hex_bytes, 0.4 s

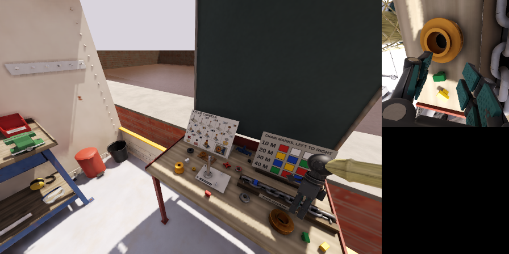R 487 616 299, -19 94 -28, 79 32 53, 52. Base. Camera 1545, 0 52 86, 100 0 0

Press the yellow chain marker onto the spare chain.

34A82D8FF52C68AAC0897800800800
